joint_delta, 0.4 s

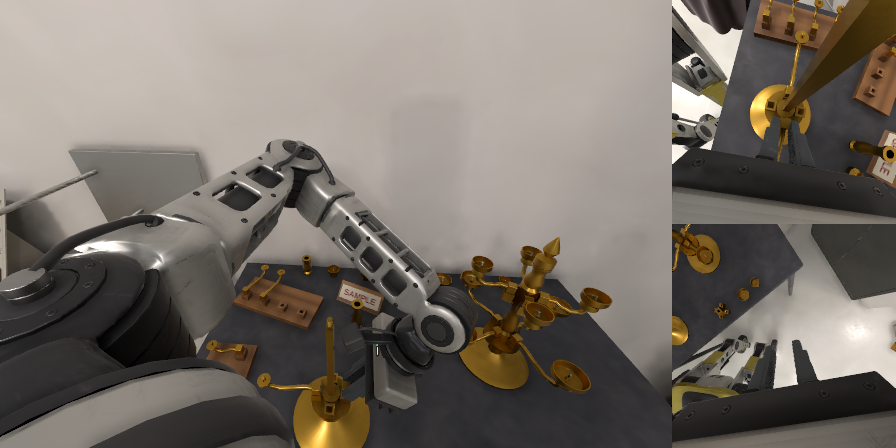R joints 124 79 -91 125 109 -102 30, 333 -300 370, 19 7 -98, 35 -94 0, 24. L joints 90 39 -116 123 94 -93 -143, 254 204 121, -34 37 -87, 73 68 0, 13. Torso joints 464. Base. Head 48 33. Camera 99 66 558, 56 63 -54, 75 -66 0

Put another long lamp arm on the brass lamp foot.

R500499500500500500500500 L486497492490482509498487 B500500500
